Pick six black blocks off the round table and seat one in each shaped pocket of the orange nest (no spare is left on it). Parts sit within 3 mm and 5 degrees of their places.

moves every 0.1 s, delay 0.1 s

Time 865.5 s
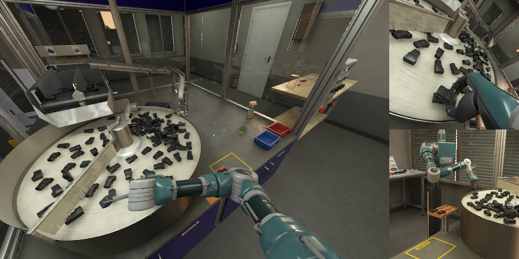C537 R461635320498600498470501596031t515524624i524570626m506569625r490542556l478542551e554603311

R559502518497493501500e575483486
R559503518497493501500e573480479
R559504518497493501500e570476474
R559506518497493501500e564472470
R559508518497493501500
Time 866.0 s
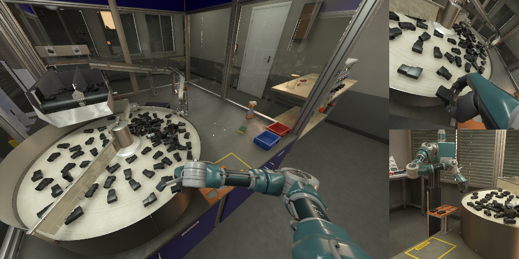C537 R491637330497600493458505591031t515524624i524570626m506569625r490542556l478542551e589592300

R559510519497494501500
R558511519497494501500
R558513519497493501500
R557514519497493501500
R553515517498495501500
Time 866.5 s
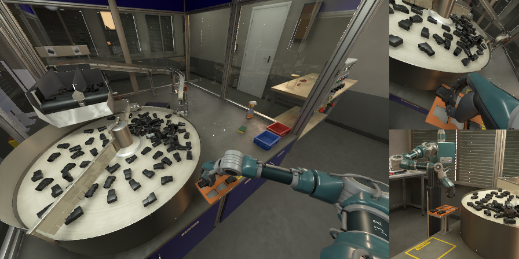C537 R522643341497599486447510584031t515524624i524570626m506569625r490542556l478542551e609579284

R546517514499497500500
R533521509
R519523505500499500500
R508523502
R502520500
